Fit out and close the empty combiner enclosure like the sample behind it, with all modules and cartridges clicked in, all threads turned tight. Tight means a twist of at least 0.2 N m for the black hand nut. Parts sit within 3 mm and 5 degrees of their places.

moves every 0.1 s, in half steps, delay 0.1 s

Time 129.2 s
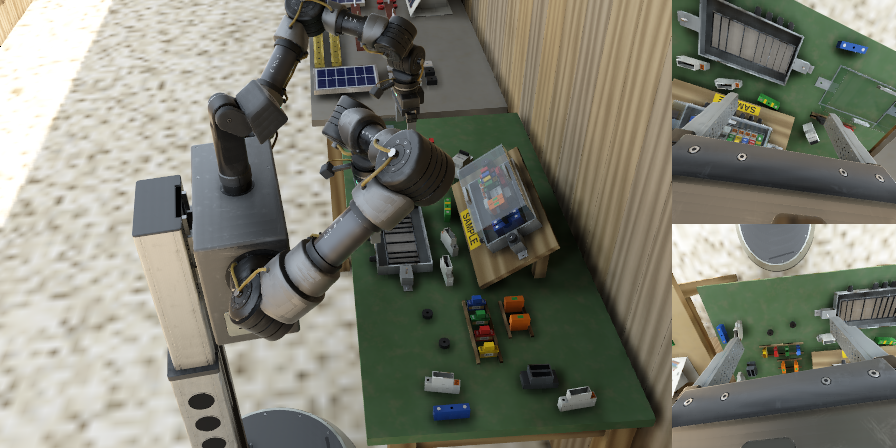C541 R503755536500600500484500599110e520676476 L531767643500600500484500599110e471687660

hold
R500496500 L500496500
R500488500e500488500 L500486500e500488500
R500474500e500474500 L500474500e500474500
R500460500e500460500 L501460498e500460500
R498450499e498452499 L498450499e499452497
R498444499e495448497 L498442499e498448496
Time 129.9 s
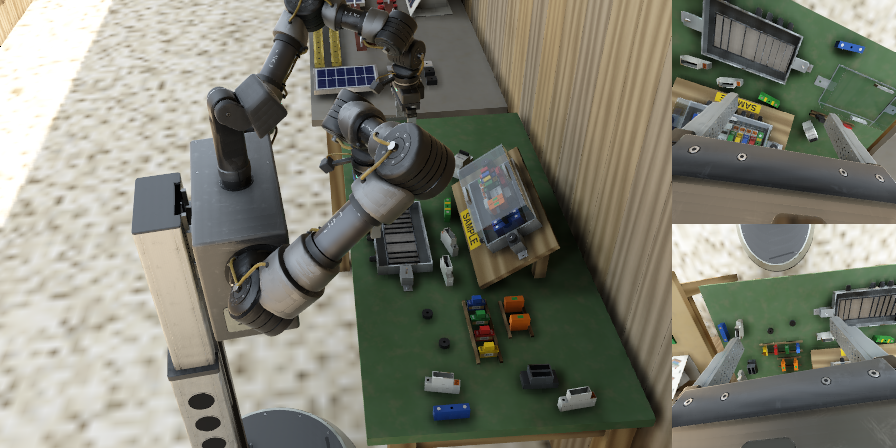C541 R503750536500600500484500599110e520671476 L531763643500600500484500599110e471682659

R498446499e497452498 L500446500e498450499
R500454500e500456500 L500454500e500456500
R501456498e500456500 L500456500e500456500
R500458500e502456501 L500458500e500456500
R500456500e502456501 L500456500e500456500
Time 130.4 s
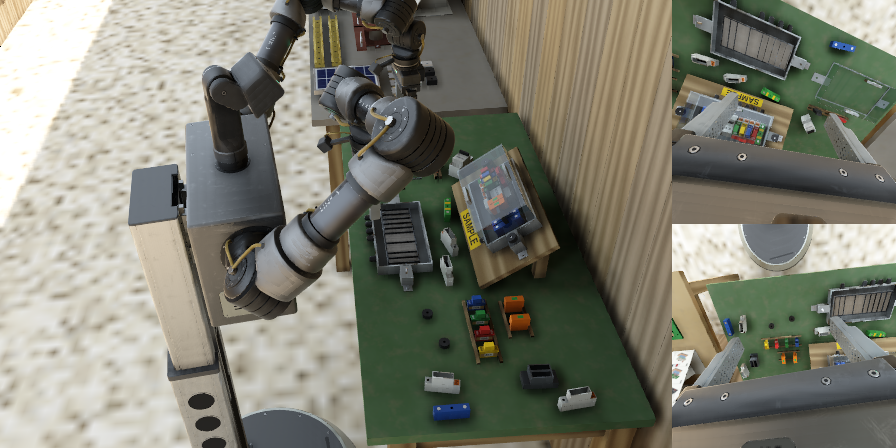C541 R503738536500600500484500599110e519659475 L531750643500600500483500599110e471670659

R498458499e502456501 L498456499e500456500
R500454500e500454500 L498454499e500454500
R498456499e500454500 L498456499e500456500
R500454500e500456500 L500456500e500456500
R501456498e500456500 L500454500e500456500
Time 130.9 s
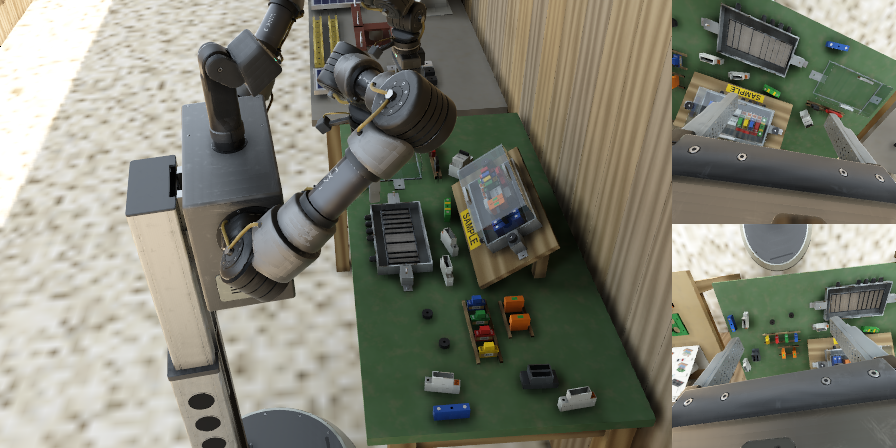C541 R503727536500600500484500599110e519648475 L530739643500600500484500599110e471659659

R500456500e500456500 L501456498e500456500
R500458500e500456500 L501458498e502458501
R500460500e503458502 L500462500e502458501
R501470498e508464502 L500468500e502464504
R498484499e505478503 L500482500e502478504
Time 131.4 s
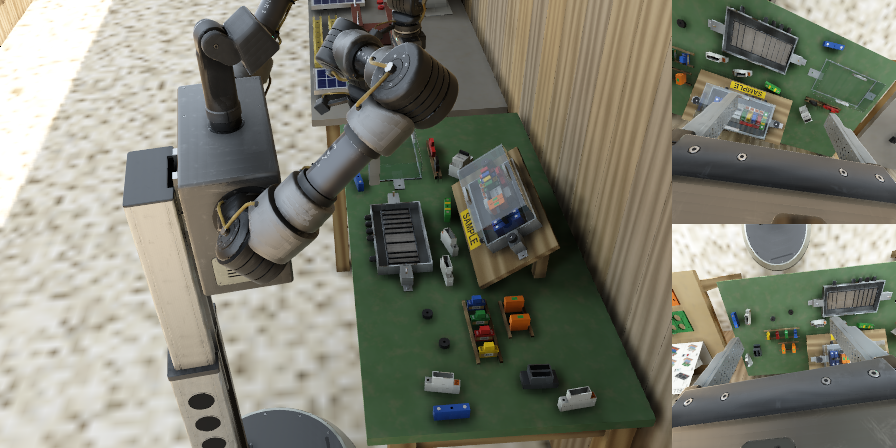C541 R503716536500600500484500599110e519637475 L531728643500600500484500599110e471648659

hold
hold
hold
hold
hold
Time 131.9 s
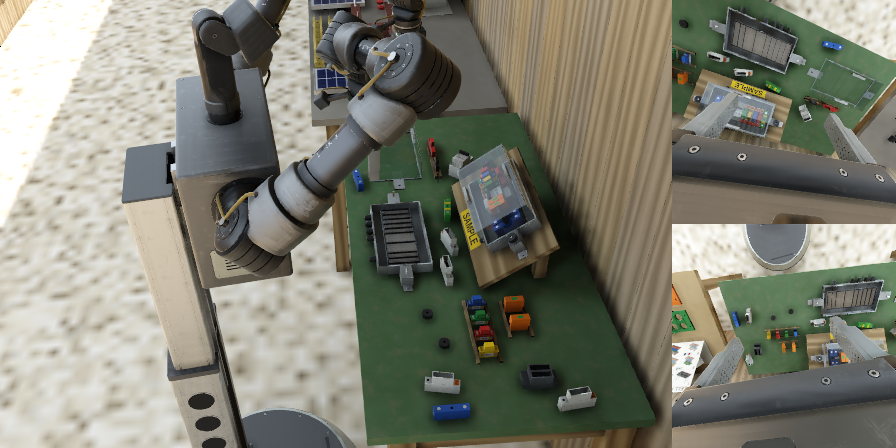C541 R503714536500600500484500599110e520634476 L531726643500600500484500599110e471645660

hold
L497498505
L493496515501502498500
L490494524501504498500
L483490534502506497500
L477488542502506497500
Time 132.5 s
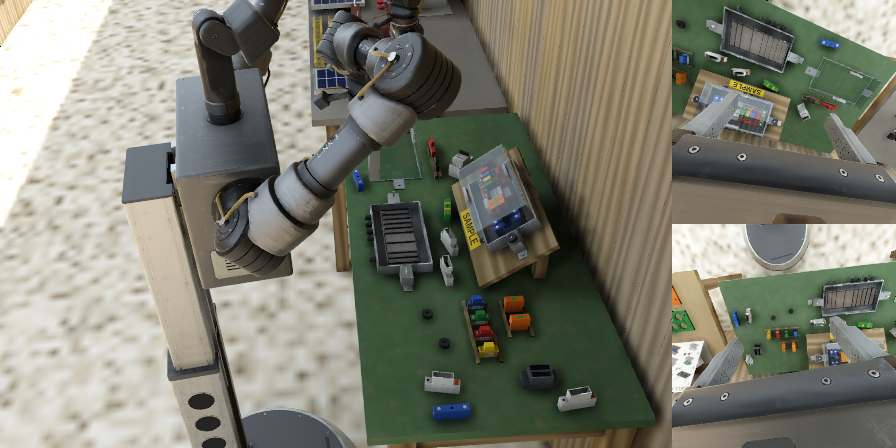C541 R503714536500600500484500599110e520634476 L529725646501600500485500599110e469645661

L470488549502508497500e456494518
L465488556505510496500e449492518
L458490564505512496500e442496521
L452492567503514495500e438504525
L445496570502516497500e430510530
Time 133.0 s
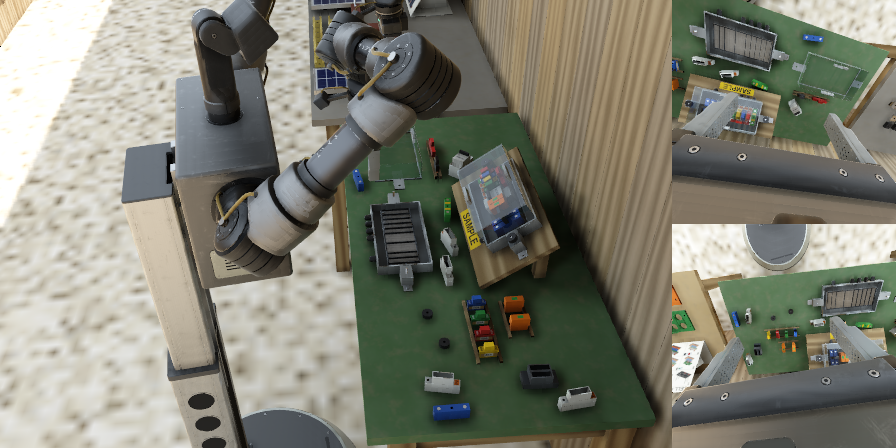C541 R503714536500600500484500599110e520634476 L521723660505600503494497600110e458645665

R500498500 L441502569500518496500e429516531
L436508566500522496500e426522532
L432518564499524497500e422530532
L430528556498528496500e423540533
L430538549495532497500e425548531
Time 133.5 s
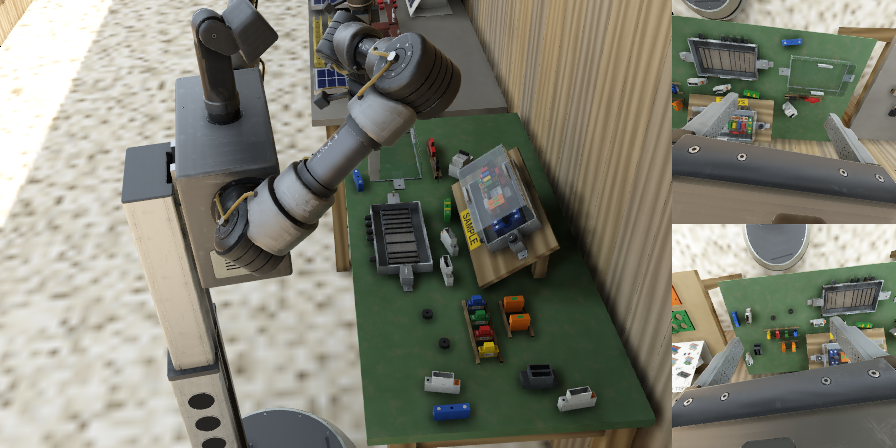C541 R503714536500600500484500599110e520634476 L506725677509600501512498599110e440649673

L433548536495536497500e427556530
L437558527493538496500e433564529
L445566513491542495500
L454570502491546495500
L465572492493548493500
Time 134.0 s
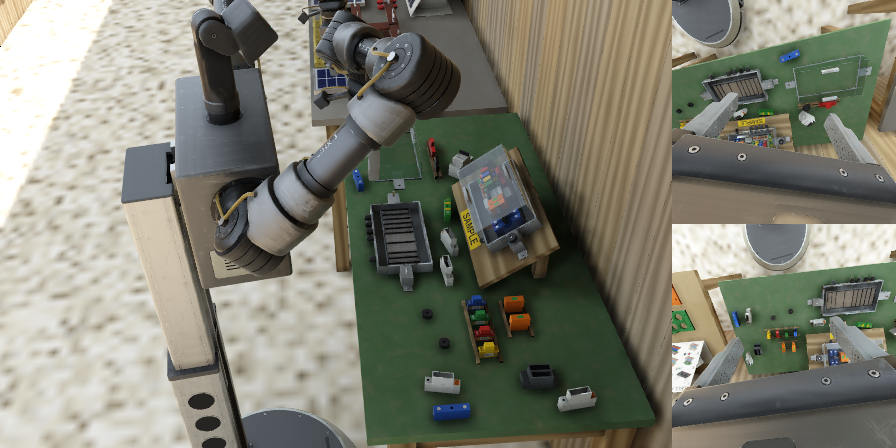C541 R503714536500600500484500599110e520634476 L490739684512599491543503590110e422665681

L474572484494550491500
L482572475494550491500e479570515
L488566469494548491500e490568513
L496564465494548491500e500568512
L504560463496550491500e505560510
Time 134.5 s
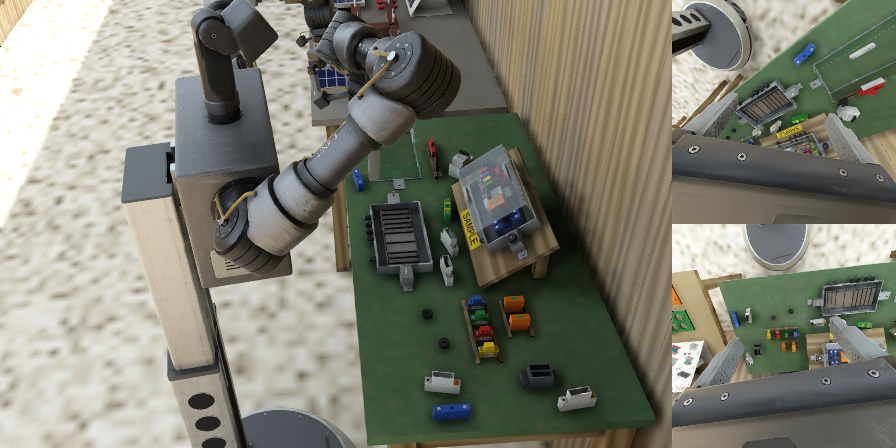C541 R503714536500600500484500599110e520634476 L485756679514597479577503564110e416683685

L510556457497552489500e514556508
L515552453497552489500e520552510
L520546452498554487500e529546506
L524542449500558488500
L526536450503558488500
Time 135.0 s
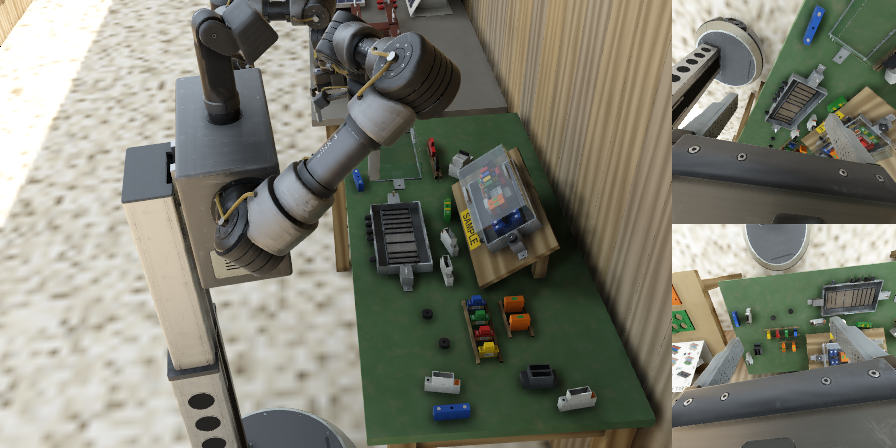C541 R503714536500600500484500599110e520634476 L488770668512595471597495524110e419696687

Re501500498 L528530451503558488500e543526503
L527524456504558486500e541514502
L530518455507564485500e552508504
L528516458508564486500e556506501
L524510468509556489500e551500501
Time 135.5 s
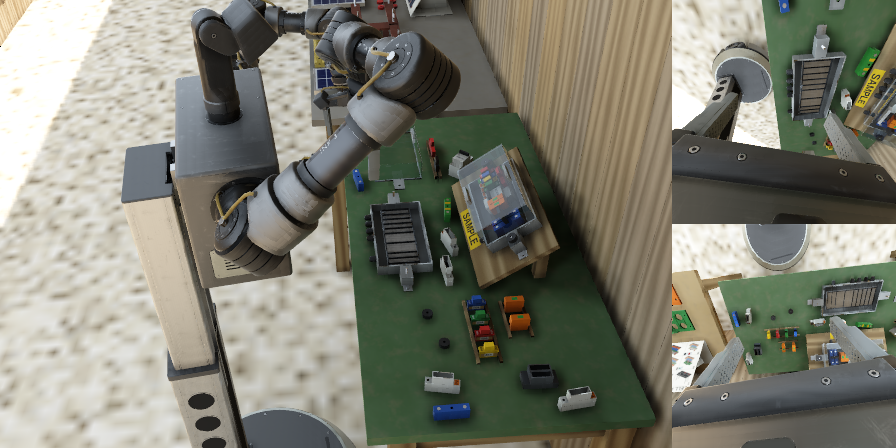C541 R503714536500600500484500599110e520634476 L495776657507595470595485473110e430703688

L523506474511554490500e548492499
L521502480512554491500e547484496
L518498485512552491500e543480496
Re498498499 L517494492512548491500e538476495
L514492497513544494500e535472493
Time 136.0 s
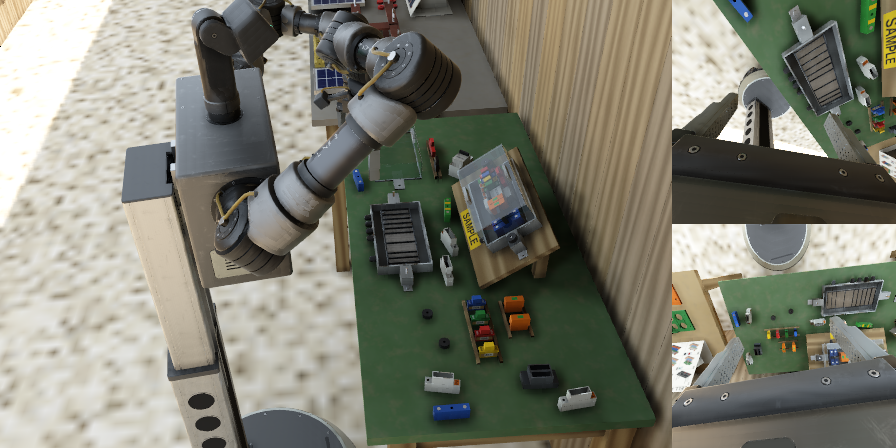C541 R503714536500600500484500599110e520634476 L501777651502597477571482432110e442701687

L512490500515542495500e531468496
L510490504515538495500e528470493
L509488508514536497500e525472494
L508488510513532498500e522472495
L506488513513528498500e518474494
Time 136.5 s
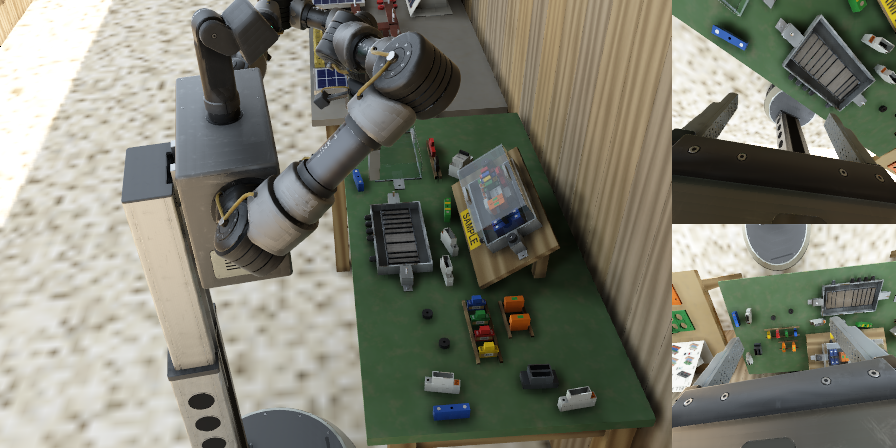C541 R503714536500600500484500599110e520634476 L504775652501599489543490410110e450694686

L504488512510524499500e513474494
L503488511510522499500e510474495
L501490510510518499500e510480495
L501490510507516500500e508482495
L500492507504512500500e505484496
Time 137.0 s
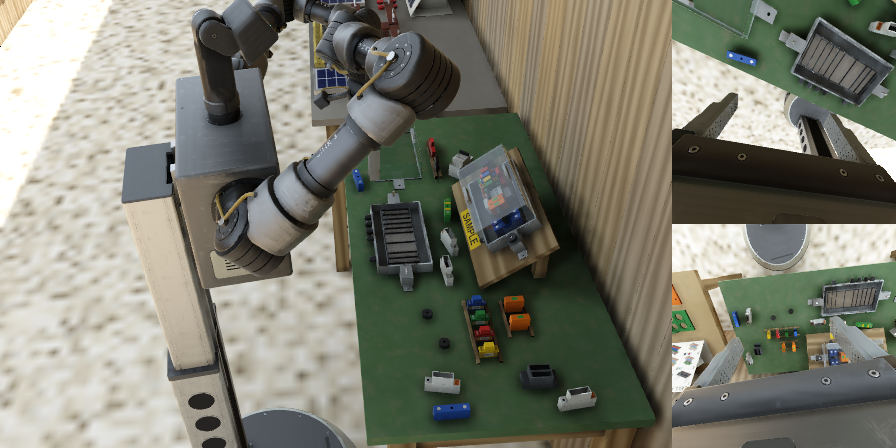C541 R503714536500600500484500599110e520634476 L504772655500600498525498403110e453687685

L501494506504508500500
hold
hold
L500500500
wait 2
R511514486500502500500e504500486 L496520510500500500482
R526530469500506500500e507502469 L494542522
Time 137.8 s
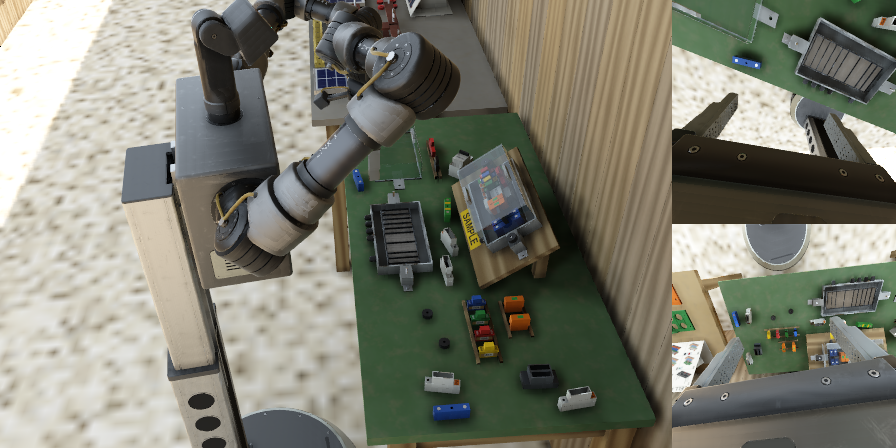C541 R503714536500600500484500599110e520634476 L505771656500600500520500402110e454685684

R546552448500512500500e524520454 L490574539
R559566435500518500500e538540441 L488594549
R568578424500524500500e548556433 L486610557e482558510
R570580421500528500500e546562430 L487612560e481566507
R566580419500530500500e540562428 L486612562
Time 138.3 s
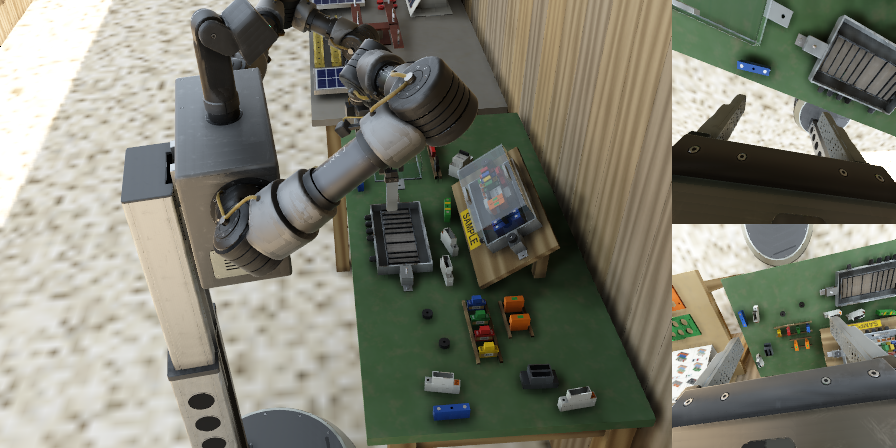C541 R514727524500600500495500600110e527641464 L502789666499600500520500402092e452694686

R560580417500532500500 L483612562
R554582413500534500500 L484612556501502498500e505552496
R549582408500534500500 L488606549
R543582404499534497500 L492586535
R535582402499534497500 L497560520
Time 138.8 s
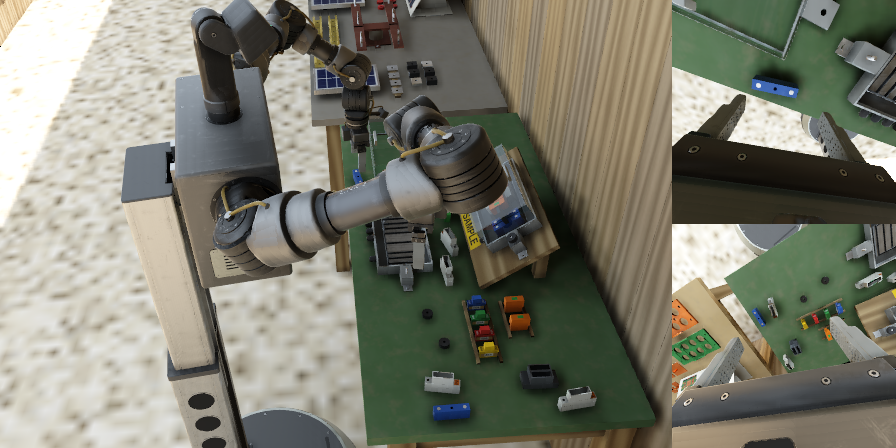C541 R529747503499600500523500597110e535658445 L499817680499600500519500402092e453708685

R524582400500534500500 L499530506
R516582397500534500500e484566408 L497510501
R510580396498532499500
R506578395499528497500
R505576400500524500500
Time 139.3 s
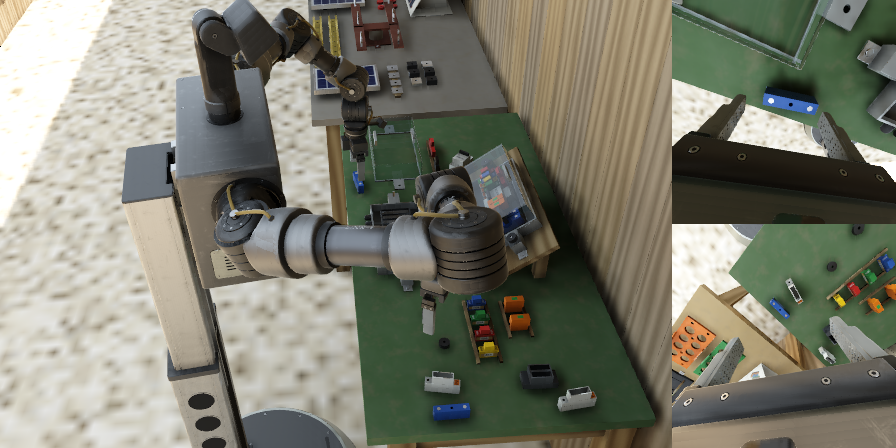C541 R535768478499600500550500587110e533675422 L498825683500600500519500402092e455712684

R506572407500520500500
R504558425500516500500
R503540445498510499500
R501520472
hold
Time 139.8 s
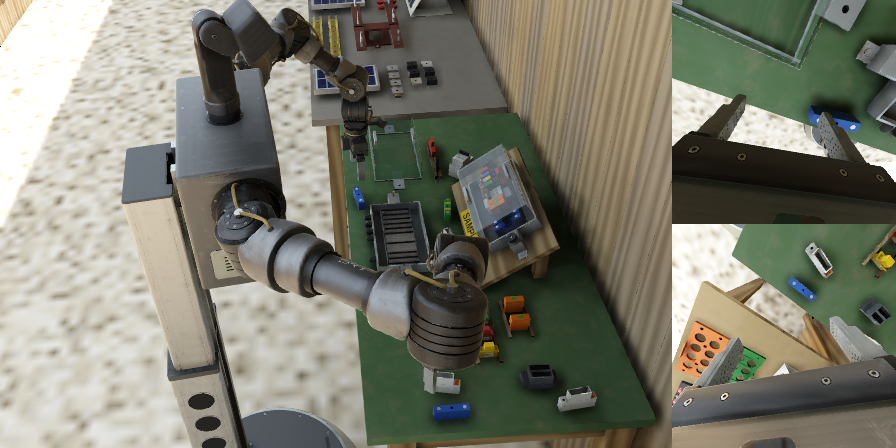C541 R536784457499600500563500578110e524689404 L498825682500600500519500402092e455712684

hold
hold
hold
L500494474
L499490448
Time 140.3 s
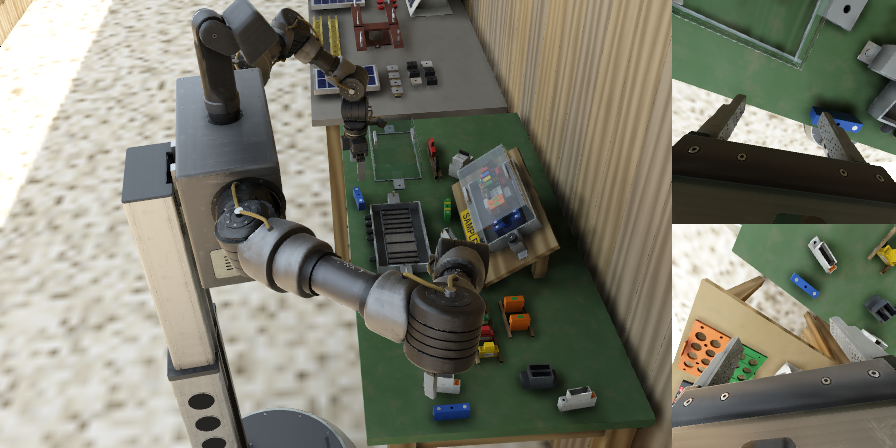C541 R536785456500600500563500577110e524690403 L498825683500600500519500402092e455712684

L499486415
L499488398
L500500408e526502492
L498514438
L500514469
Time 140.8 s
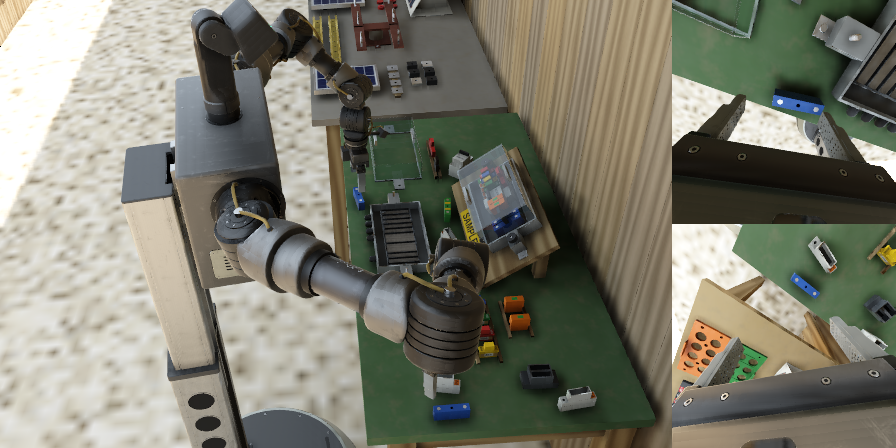C541 R536785456500600500563500577110e524689403 L498823664500600500519500402092e457712684

L500508488
hold
hold
hold
L500522500
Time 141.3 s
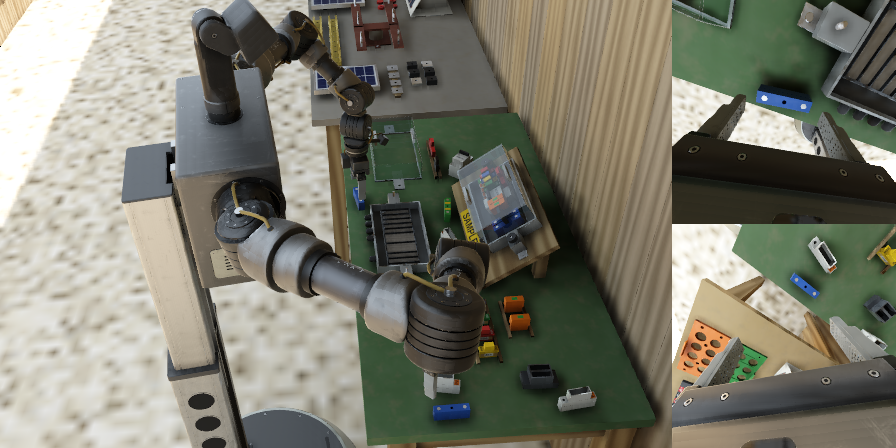C541 R536785456500600500563500578110e524689403 L498825660500600500519500402092e460713683

L499546502
L497556501
L499546502500500500460
L500528500500500500460
L501510498501500498460
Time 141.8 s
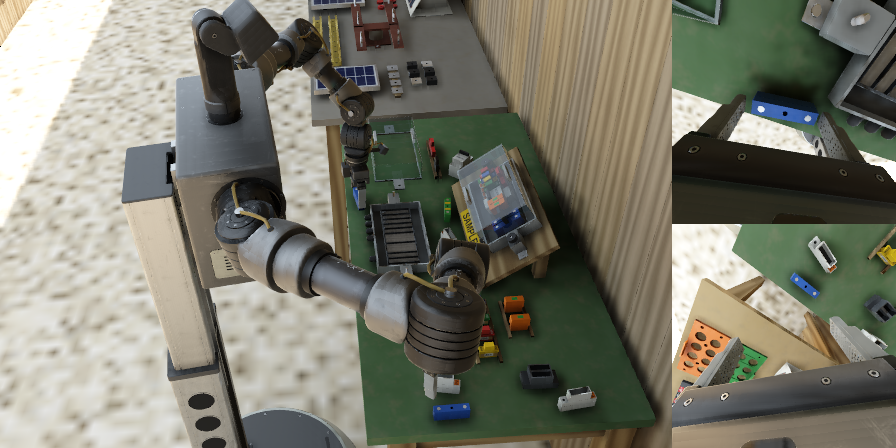C541 R536785456500600500563500578110e524689403 L498834660500600500519500402092e462718681

L498500499501500498460
L498498499500500500490
L499498502500500500490
L502500501500500500490
hold
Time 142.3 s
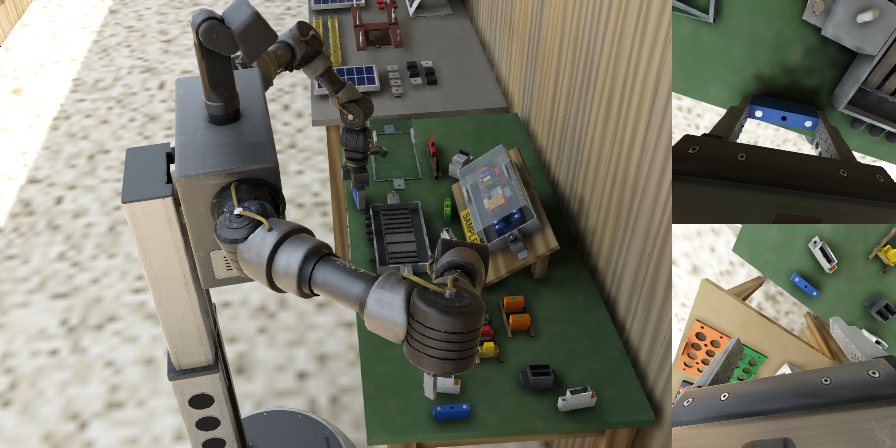C541 R536785456500600500563500577110e524689403 L498836660500600500519500402078e463719680

hold
hold
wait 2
L501476498500496500500
L502452492500490500500
L514430469498474499500
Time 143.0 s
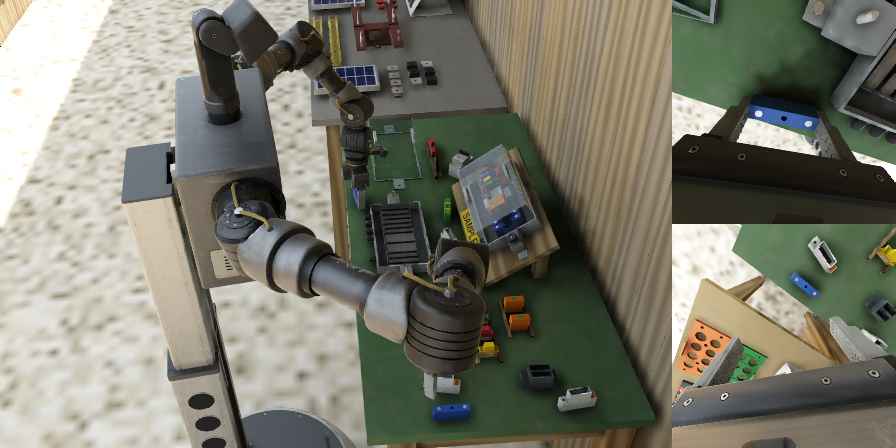C541 R536785456500600500563500578110e524689403 L498835660500600500520500402077e462719681

L525426440500458500500
L538440411500444500500e553482483
L547464393500434500500
L550486385499426502500
L549496387499424502500
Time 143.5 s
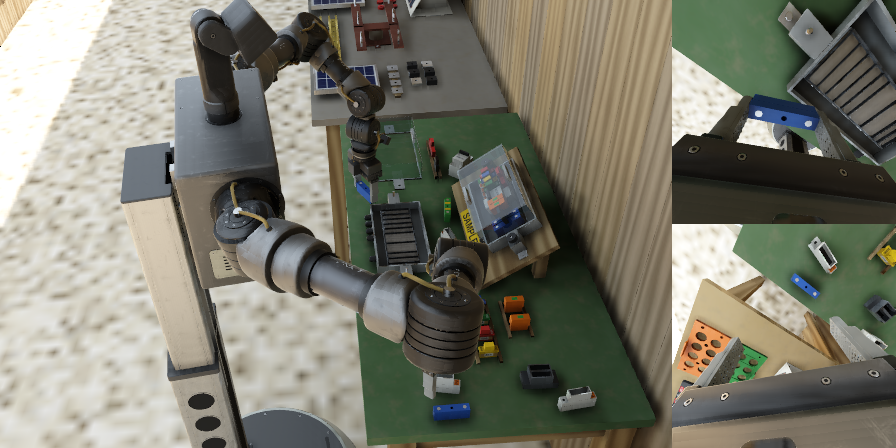C541 R536785456500600500563500577110e524690403 L505820644501600500554500416077e469714679

L548502388499422502500
L546504387500422500500
L547504386500426500500e588526422
L549506387500430500500e585522416
L548514388498438499500
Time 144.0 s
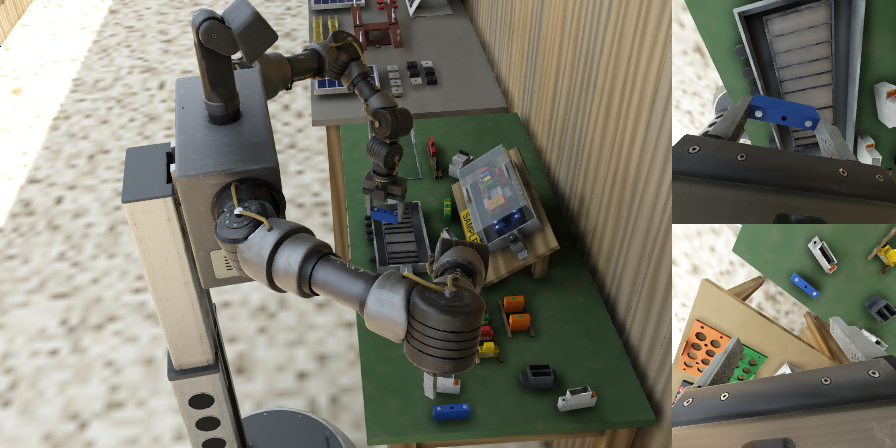C541 R536785456500600500563500578110e524689403 L517820617500600500594500466077e492721663

L544524398500448500500
L528534432500468500500
L513540468500482500500
L501530494
hold
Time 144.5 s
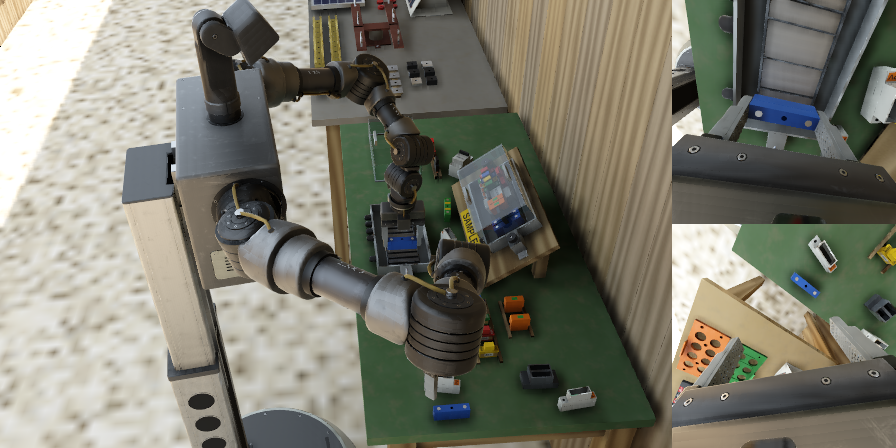C541 R536785456500600500563500578110e524690403 L525826596499600500600501502077e504729645

hold
hold
hold
L503502499501500498500
L504508500
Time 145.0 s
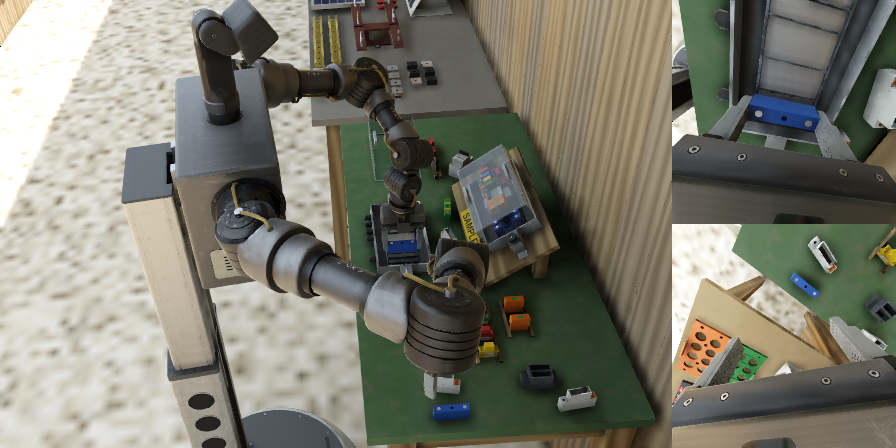C541 R536785456500600500563500578110e524690403 L525828596500600500600500503077e504730645

L503516502
L501520503
L500516500
L500510496
L501506498
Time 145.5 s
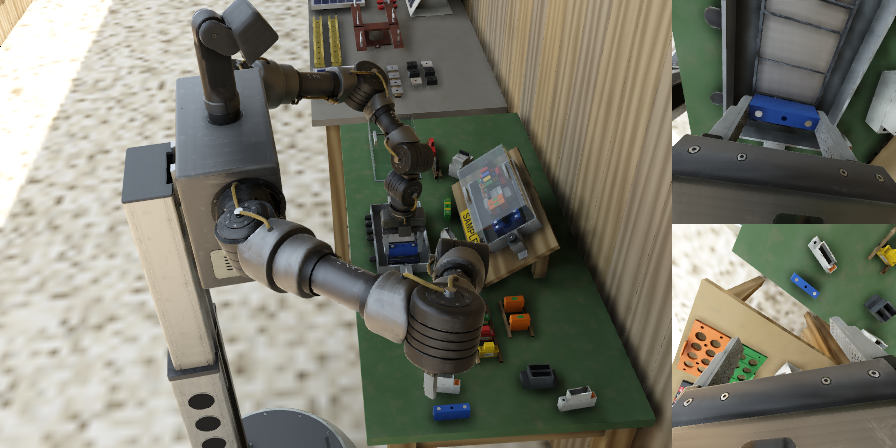C541 R536785456500600500563500577110e524690403 L526832596500600500600500503078e504732644

L499510502
L500520500
L500530500
L500532500
hold
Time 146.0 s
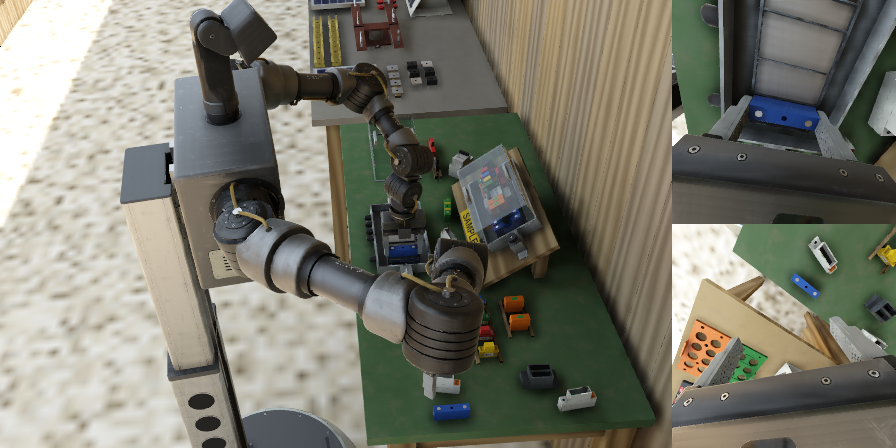C541 R535784456500600500563500578110e524689403 L526833596500600500600500503078e504733644

hold
R508502502
hold
L500522500
L500506500
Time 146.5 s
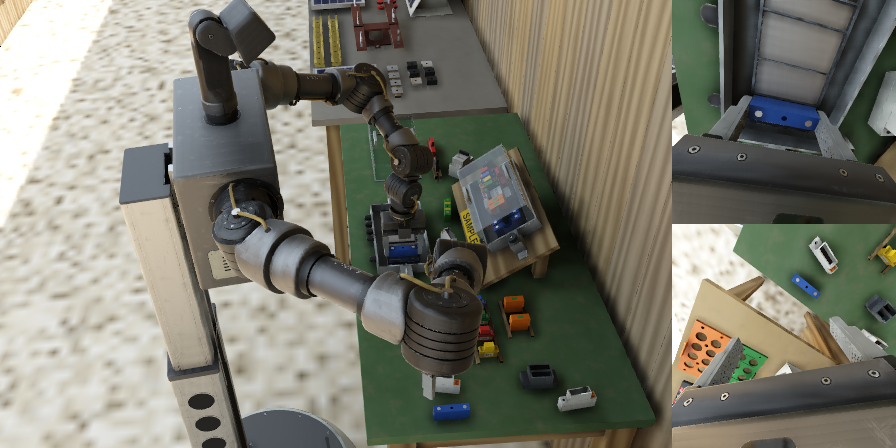C541 R535785456500600500563500578110e524690403 L526833596500600500600500503077e504733644

L501498498
L501496498
hold
hold
hold
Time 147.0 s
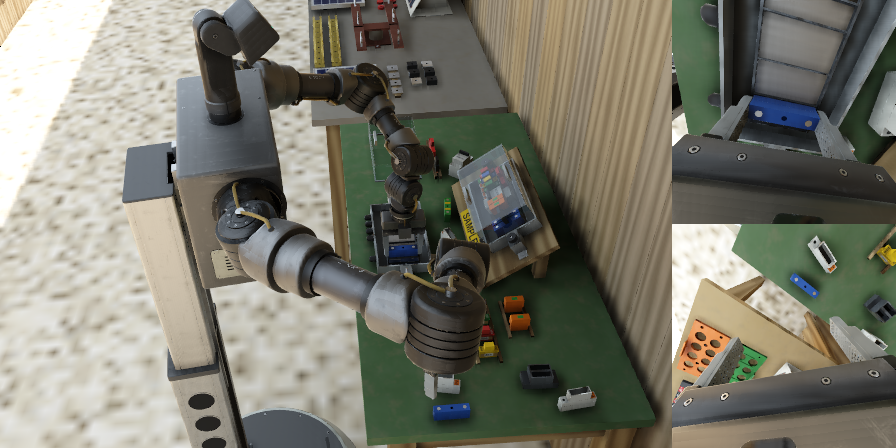C541 R536785456500600500563500577110e524690403 L526833596500600500600500503077e504733644

L501496498501500498512
hold
hold
hold
hold
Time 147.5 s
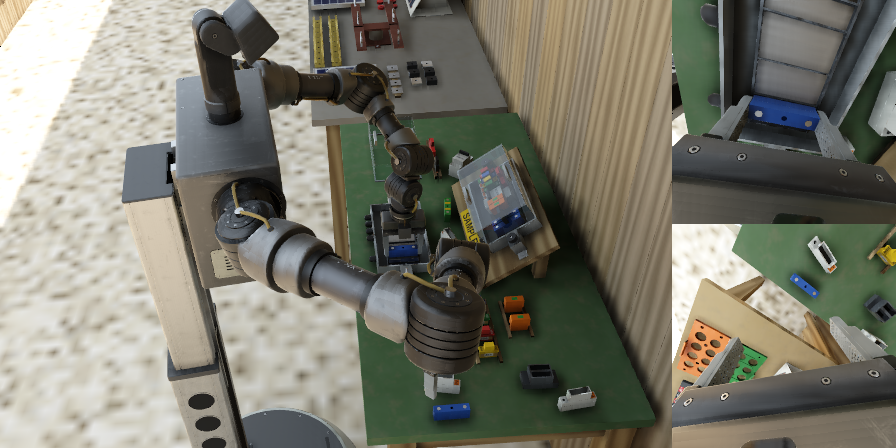C541 R536785456500600500563500577110e524690403 L526833596500600500600500503077e504733644

hold
hold
hold
L499498502
L499480502
L503458502500504500500e507470507
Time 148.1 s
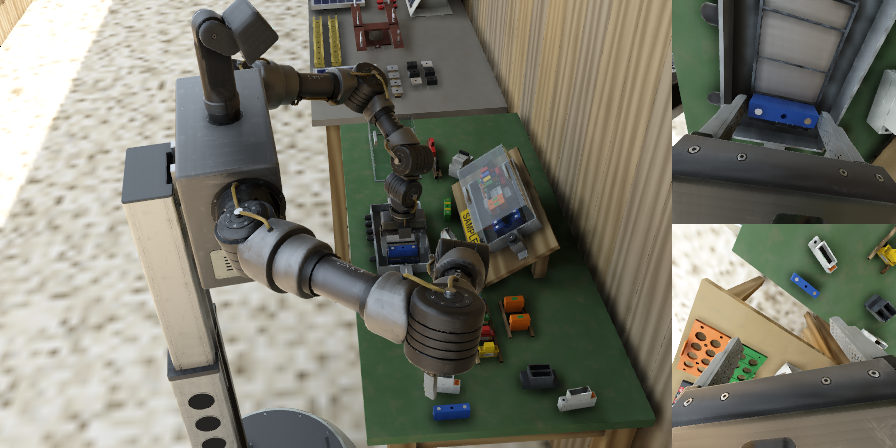C541 R536785456500600500563500577110e524690403 L526832596501600500600499503089e504733644

L520444505504522500500e520452498
L538444511510544499500e529444487
L553456516513562498500
L557472521515570498500
L558482520515574495500
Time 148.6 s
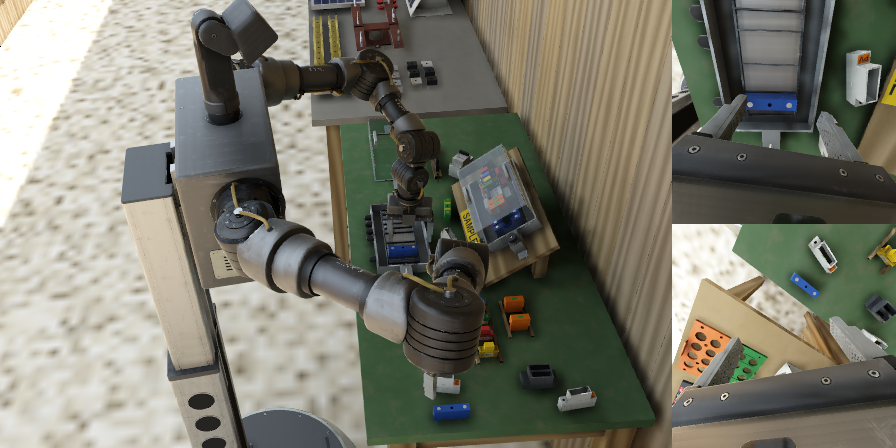C541 R536785456500600500563500578110e524690403 L532821598502600505598499478089e508722643

L557488519514574492472
L558488517514574490500
L558492517512572488500
L564494518510572487500e503476502
L565498517507570488500
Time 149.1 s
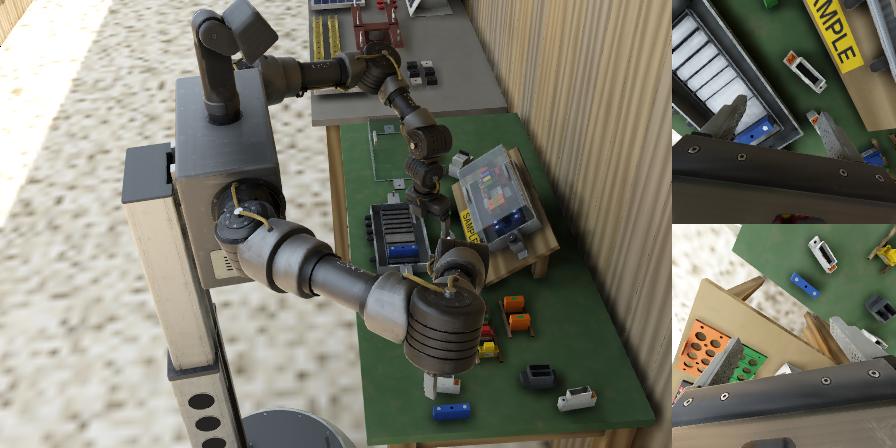C541 R536785456500600500563500578110e524690403 L547817603514598512566500425089e512716639

L554508515506556490500
L539516510504540490500
L518514504501520494500
L506506501
hold
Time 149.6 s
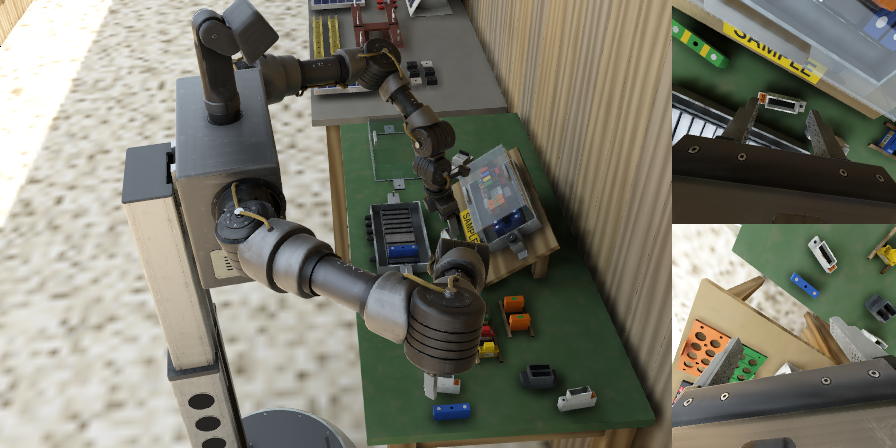C541 R536785456500600500563500577110e524690403 L558819606526596508529500404061e512715640

L500500500500500500500
hold
hold
hold
L499522502
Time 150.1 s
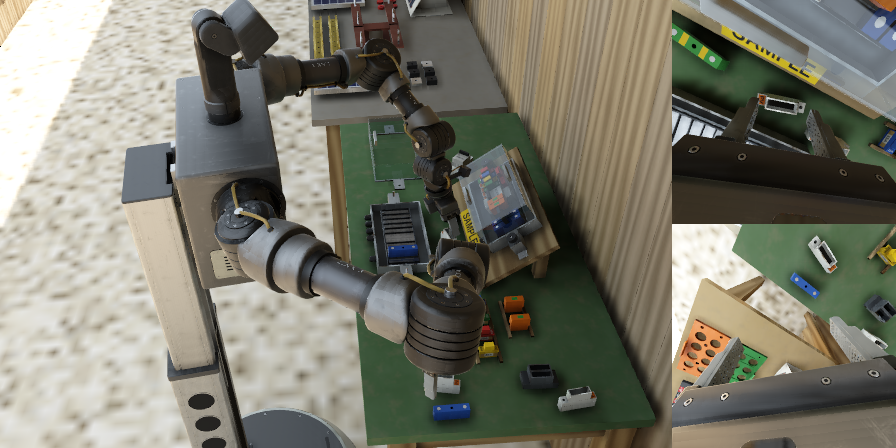C541 R536785456500600500563500577110e524690403 L559819605527596508529500404061e512715640

L500546504500498500500
L500556504
L502546501500500500460
L501528498500500500460
L498512499500500500460
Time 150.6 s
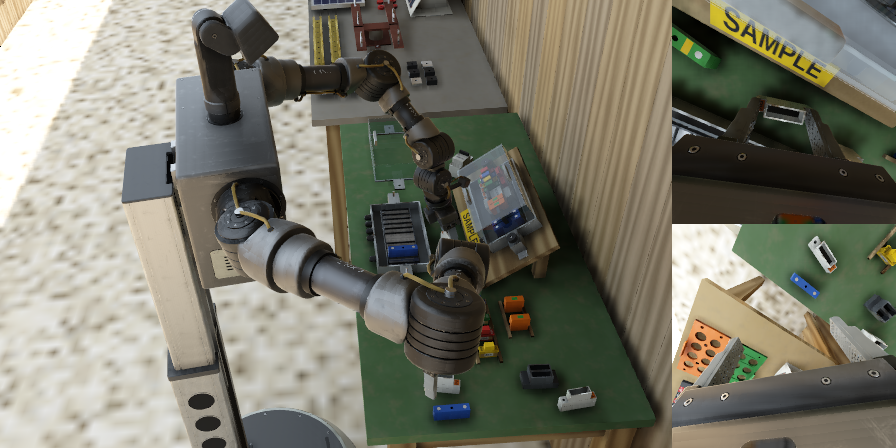C541 R536785456500600500563500578110e524690403 L559829606526596508529500404052e511721638

L497502501500500500460
L497502501500500500490
L499502502500500500490
L500502500500500500490
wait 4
L495476504500490500500
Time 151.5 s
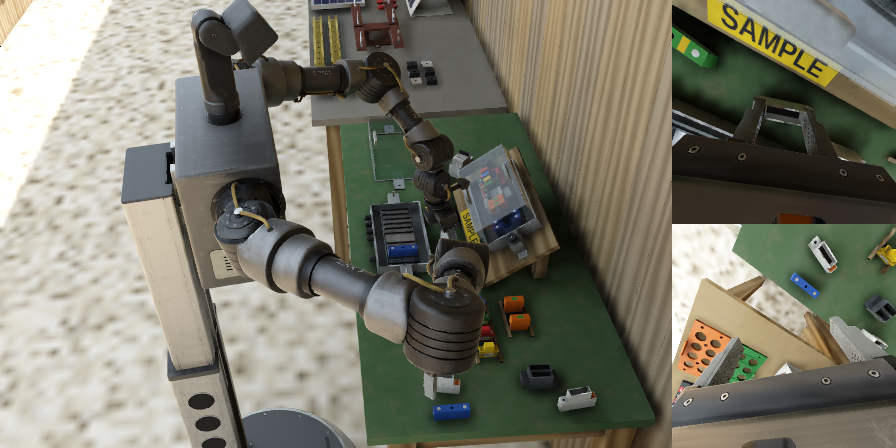C541 R536785456500600500563500578110e524690403 L559830606526596508529500404047e511723638

L488450509500476500500
L466432521500452500500e498456522
L442438530500432500500
L426450537500418500500
L423464537500414500500
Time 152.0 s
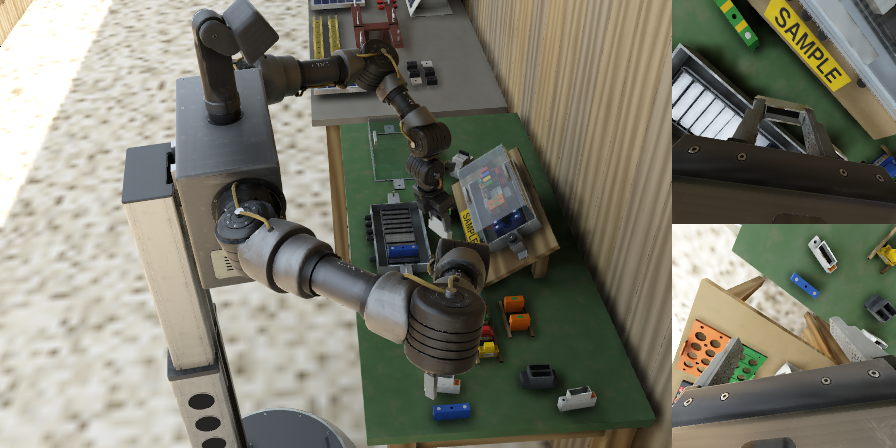C541 R536785456500600500563500578110e524690403 L551818610522596517561499421047e511716642

L422476539499412502500e493488515
L420486538501414503500e499476509
L415502539501414503500e500474507
L415520539502420501500e492496514
L438540528502442501500
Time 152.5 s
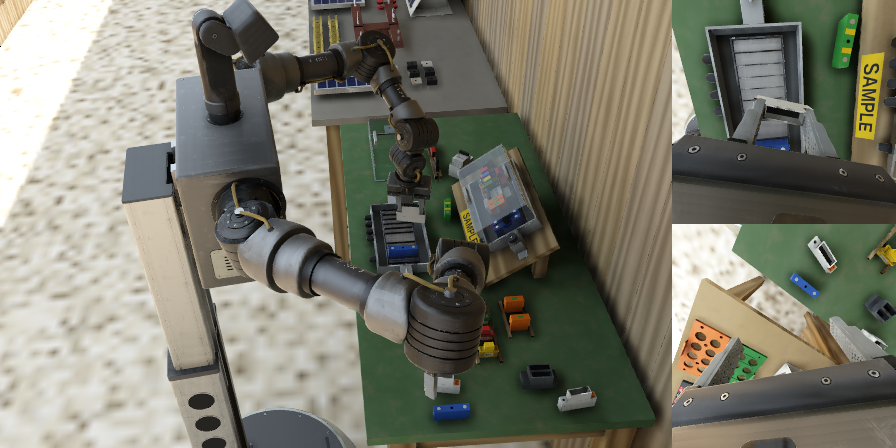C541 R536785456500600500563500577110e524689403 L531814620506596527598499482047e509712646

L468550513500466500500
L491538504
L500516500500496500500
hold
hold
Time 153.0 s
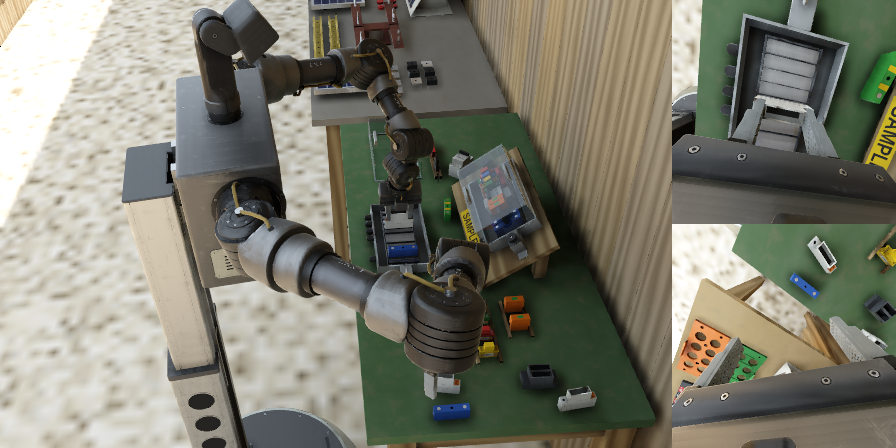C541 R536785456500600500563500577110e524690403 L525822622499596528600500503047e507718646

hold
hold
L500502500
L502506501497500501500
L500514500
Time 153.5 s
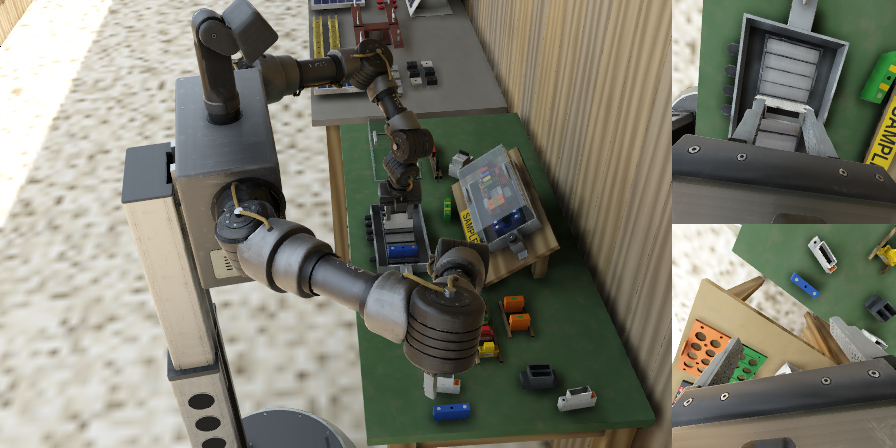C541 R536785456500600500563500578110e524690403 L525822622499596528600500503047e507718646

L499520502
L498518499
L499510497
L501506498
L500508500
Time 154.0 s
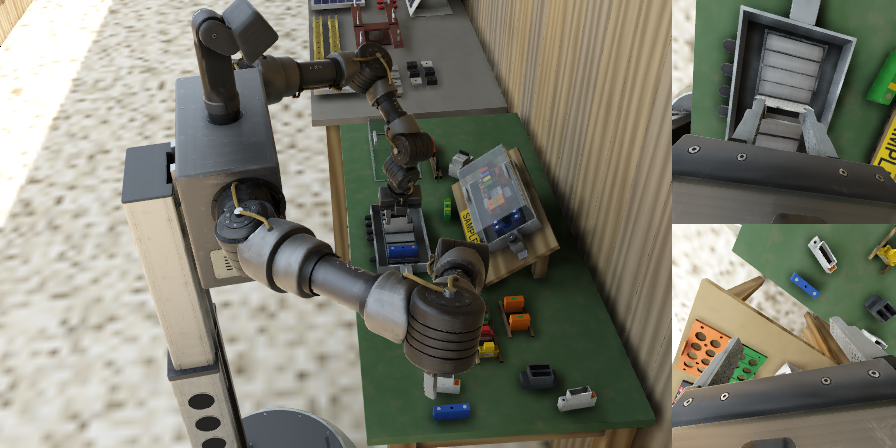C541 R536785456500600500563500578110e524690403 L525826622499596527600500503047e507720646

L499520502
L500528504
L500530504
L500530504498500499500
hold
